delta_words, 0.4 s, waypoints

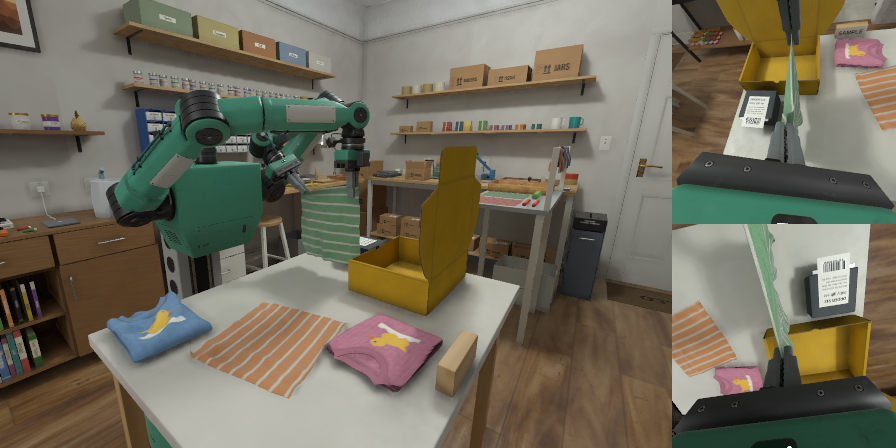R 47 137 895, 1 100 -1, 62 0 79, 2. L -104 143 1009, 68 67 -28, -60 30 -74, 2. Base. Camera 401, 0 25 97, 100 0 0

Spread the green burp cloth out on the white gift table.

R right 8 down 22 away 13 open 3 L right 8 down 9 away 12 tipaway 6 ccw 1 tipright 1 close 2 B500500500
